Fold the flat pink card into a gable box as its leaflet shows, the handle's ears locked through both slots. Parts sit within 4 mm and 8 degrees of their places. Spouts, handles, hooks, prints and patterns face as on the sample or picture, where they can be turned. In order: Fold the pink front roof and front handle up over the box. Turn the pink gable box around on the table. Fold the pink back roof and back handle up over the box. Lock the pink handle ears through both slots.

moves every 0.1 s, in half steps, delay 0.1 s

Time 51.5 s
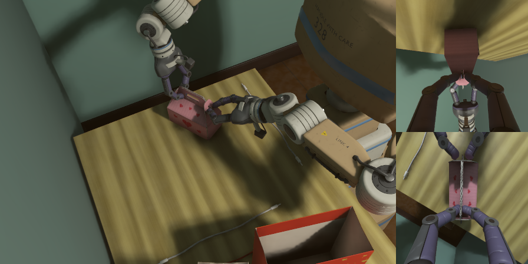C553 R474713447521597489440504420000t500492645i500505644e507639492 L496712432430550552440500420010t500513646i500487646e576678349

hold
R504498504 L502498502t500501500
hold
hold
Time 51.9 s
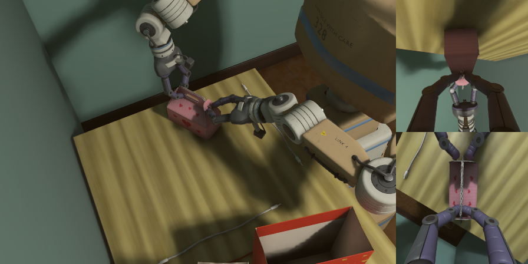C553 R474713448521597489440504420000t500492645i500505644e507639492 L496713432430550551441500420010t500513646i500487646e575678349

hold
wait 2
Rt500503499i500499500 L510492498t500506500i500495500
R504502502t500501500 L516486492t500520499i500483500
Rt500499500i500501500 L522482484t500525500i500476500
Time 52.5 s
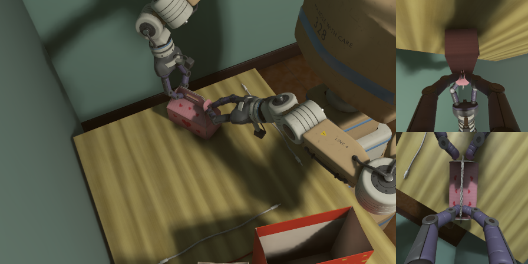C553 R474713448521597489440504420000t500492645i500506644e507639492 L496712432430550552440500420012t500515646i500486646e576678349

Rt500497500i500501500 L528480480t500518500
Rt500496500i500504500 L536480477
R504496504t500483500i500517501 L542482475
R506476504502500504500t500477500i500525501 L544484473
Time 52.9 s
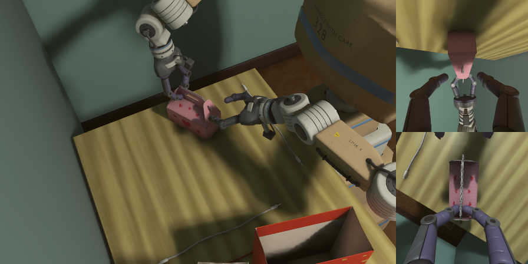C553 R474713448521597489440504420003t500489645i500508645e507640491 L502709427430550551441500420058t500538646i500464647e581675344

R506456504506500510500t500481500i500521501 L544486473
R508438506510500514500 L540488475
R506426510512500516500 L536492477
R506424518512500516500 L532492480
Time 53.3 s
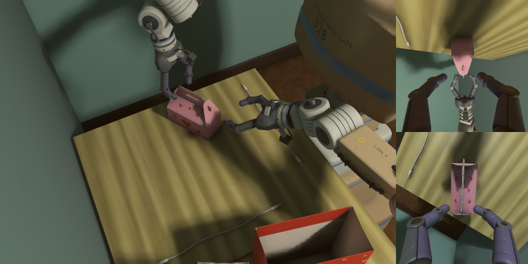C553 R474705448515599493440503420048t500467646i500531646e511634490 L511706421430550551441500420060t500539646i500462646e590673338

R508434524512500516500 L528492484
R506450526510500512500e526464500 L522494488
R506466522508500510500e520480496 L516494492
R504480516e510494492 L508496496
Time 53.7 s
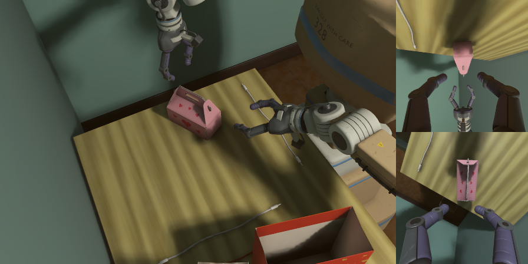C553 R475691452504600501439503421050t500466646i500533646e518624490 L517705417430550552441500420060t500539646i500462646e597672335

Re504504490
hold
hold
hold
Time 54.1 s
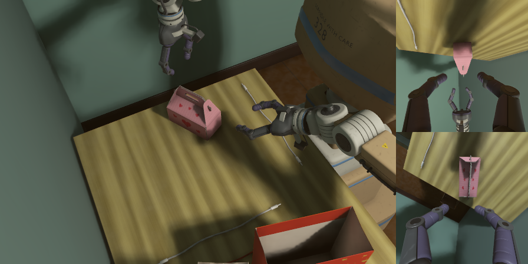C553 R475689453501600503439503421050t500466646i500533646e519623489 L518705416430550551441500420060t500539646i500462646e598672335

hold
hold
hold
hold
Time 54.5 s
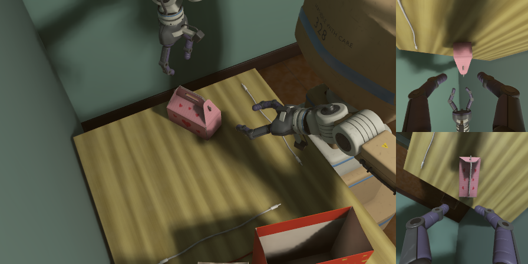C553 R475689453501600503439503421050t500466646i500533646e519623489 L518705416430550552440500420060t500539646i500462646e598672335

hold
hold
hold
hold
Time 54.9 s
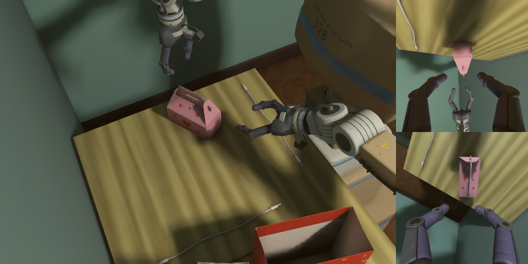C553 R475689453501600503439503421050t500466646i500533646e519623489 L518705416430550552440500420060t500539646i500462646e598672335

done
